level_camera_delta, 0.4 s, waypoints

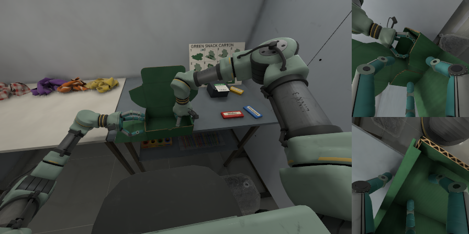R 40 484 424, 6 100 1, -99 6 -14, 83, tips 0 -52 147, 41 28 146, -40 23 146. L -171 442 388, 96 23 15, 2 49 -87, 76, tips 0 46 146, 40 -23 147, -40 -23 147. Base. Head -8 46. Camera 1303, 0 72 69, 100 0 0

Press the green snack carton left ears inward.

R504512500500500498507i504497501m492504501 L566498512500500500533t500519500i513492500m483490499 B501500500
